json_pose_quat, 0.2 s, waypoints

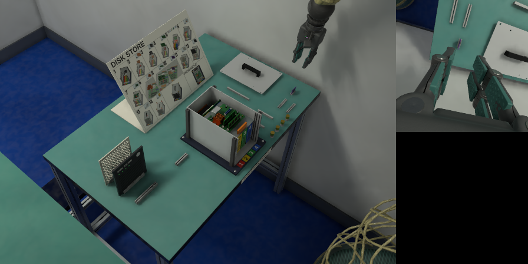R 425 -599 184, 6 -4 -100, 83 -55 7, 32. Base. Camera 699 627 1187, 6 -63 -77, -99 -10 0
{"arm": {"position": [0.425, -0.599, 0.184], "rotation": [0.031, 0.881, 0.472, 0.020], "gripper": 0.032}, "base": [0.000, 0.000, 0.000]}

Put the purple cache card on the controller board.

{"arm": {"position": [0.425, -0.599, 0.102], "rotation": [0.032, 0.882, 0.471, 0.020]}, "base": [0.000, 0.000, 0.001]}
